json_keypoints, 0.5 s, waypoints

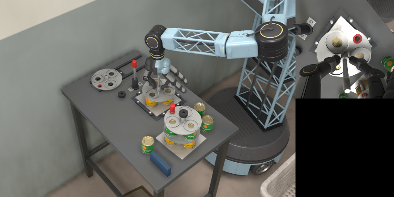R 670 75 104, -4 3 -100, -81 59 5, 19, tips 0 -22 176, 30 124 157, 0 20 178, -30 124 158. Base. Camera 1225 1204 1324, -28 -63 -72, -91 41 0
{"arm": {"points": [674.4, 71.6, 223.4, 685.7, 64.0, 102.6, 654.3, 86.9, 104.5], "thumb": [0.0, -22.0, 176.0], "index": [30.3, 124.4, 157.1], "middle": [0.0, 20.3, 178.5], "ring": [-30.3, 123.7, 158.0]}, "base": [0.0, 0.0, 0.000]}

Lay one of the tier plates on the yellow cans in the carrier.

{"arm": {"points": [674.1, 71.7, 222.8, 678.0, 69.3, 102.4, 661.7, 82.0, 103.4], "thumb": [0.0, -9.1, 171.0], "index": [30.3, 111.5, 167.4], "middle": [0.0, -3.6, 169.3], "ring": [-30.3, 110.8, 168.6]}, "base": [-0.2, 0.0, 0.000]}
